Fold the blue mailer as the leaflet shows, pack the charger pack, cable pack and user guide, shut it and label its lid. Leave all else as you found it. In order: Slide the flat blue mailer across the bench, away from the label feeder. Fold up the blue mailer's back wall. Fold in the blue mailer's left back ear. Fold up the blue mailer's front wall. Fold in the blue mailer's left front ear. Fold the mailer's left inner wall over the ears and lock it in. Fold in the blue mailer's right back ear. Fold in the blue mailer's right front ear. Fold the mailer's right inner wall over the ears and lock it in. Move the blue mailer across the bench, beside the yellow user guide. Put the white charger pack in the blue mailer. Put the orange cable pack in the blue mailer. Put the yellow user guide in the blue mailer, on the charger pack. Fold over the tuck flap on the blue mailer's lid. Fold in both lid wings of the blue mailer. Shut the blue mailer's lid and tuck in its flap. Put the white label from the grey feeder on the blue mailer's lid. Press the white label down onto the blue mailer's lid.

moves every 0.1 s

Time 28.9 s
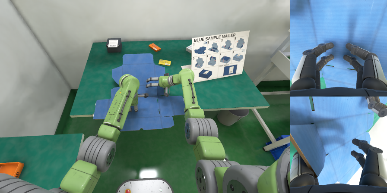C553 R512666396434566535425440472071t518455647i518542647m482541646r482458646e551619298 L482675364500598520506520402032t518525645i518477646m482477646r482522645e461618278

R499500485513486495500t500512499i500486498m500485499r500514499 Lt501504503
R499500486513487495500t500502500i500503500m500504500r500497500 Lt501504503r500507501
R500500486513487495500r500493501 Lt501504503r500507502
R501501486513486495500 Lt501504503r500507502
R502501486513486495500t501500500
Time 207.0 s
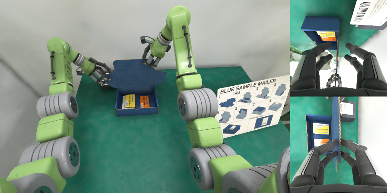C553 R503611386458589517492477597000t518493646i518508646m482505647r482491646e541590302 L448635383567574504492501600034t519525647i518475647m482475647r482525647e429596306

R502506480524500502500t500514493m500476486 Lt500497500i500504500m500503500r500497500
R502508483525500502500r500524488 Lt500494500i500506500m500505500r500495500
R502511485525499502500r500523488 Lm500505500r500495500
R502514487524499502500 Lt500494500i500506500m500505500r500495500
R502516488524499501500 Lt500494500i500506500m500501500r500494500
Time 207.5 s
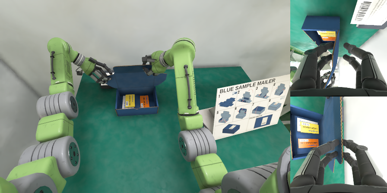C553 R503613378454569556495435576000t519496645i518509646m482505646r482492645e543615282 L447635384567575505492501600022t519519647i518481647m482478647r482520647e429596308

R501520489524500501500 Lt500495500i500506500
R501523490524500501500 Lt500494500i500506500r500494500
R501527493524500501500 Lt500495500i500501500r500494500
R501530496524499501500 Lt500495500r500494500
R500532500524500501500 Lt500495500r500494500
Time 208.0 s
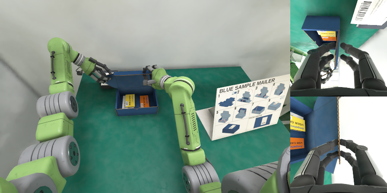C553 R503619375453537580497409541000t518494646i518507645m482508647r482495645e547633259 L447635384566575505492501600009t519510647i518486647m482479647r482512647e429596308

R500531503522500502500t500511494i500483492m500479490r500514493 Lt500495500r500494500
R501525502514500501500t500505498i500495498m500492497r500505498 Lt500495500r500494500
R501516500t500502499i500502501m500498500r500499500e501511493 Lt500497499i500506498m500505499r500496498e500499500
R500511499t500502499i500503501m500498500r500497500 Lt500493497i500514495m500514496r500489495
Rt500501498i500503500m500498499r500496500 Lt500487493i500523490m500522491r500482490
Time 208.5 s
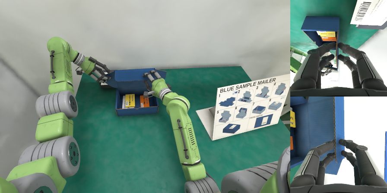C553 R504626375453518586498402520002t518491647i518509646m482514649r482495645e549639250 L447634384566575505492501600000t519504646i518488646m482483646r482505646e429595308

R500505500t500500498i500503499m500497498r500496500 Lt500484491i500525488m500524489r500478487
Rt501495499i500506499m500500498r500493500 Lm500517492
Rt501487500i500513500m500506498r500488501 Lm500516493
Rt500485501i500514500m500509497r500486501
Rt500490501i500510501m500508497r500489501
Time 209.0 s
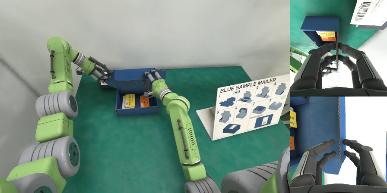C553 R504626375452519586498402520019t519483646i518518646m482522648r482485645e549639249 L447634384566575505492501600000t519503646i518490646m482490644r482503645e429595307

hold
Ri500501501r500497501
Rm500498499 L500498499
Ri500499500m500497500
Rm500495500
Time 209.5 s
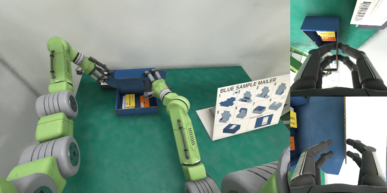C553 R504626375452519586498402521034t519476646i518527647m482528646r482476647e549639249 L447634384566575505492501600000t519503646i518490646m482489644r482503645e429595307

Ri500497499m500495501
Rm500494501
Ri500497499m500493500
R500504499i500497499m500493500
R500507499m500492499
R501511499
R500515500i500497500m500491499
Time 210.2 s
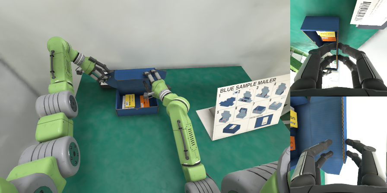C553 R504628374452519586498402520032t519476646i518525646m482527647r482476647e549639249 L447634384566575505492501600000t519503646i518490646m482489644r482503645e429595308

R500517501i500499500
R500517502m500489499 L500498499
R500517502m500488498
R500515501m500487497
Rm500484496
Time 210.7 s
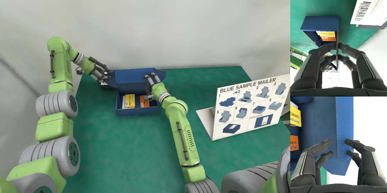C553 R504634375452518586498402520031t519476646i518524646m482530648r482476647e549640248 L447634384566575505492501600000t519503646i518490646m482490644r482503645e429595308

R501506488m500483495
R503503466499500499500m500484496
R508499459499497492500t500499500i500501500r500499499
R514493470498493481500m500494498r500499500
R518489487498490472500m500503500
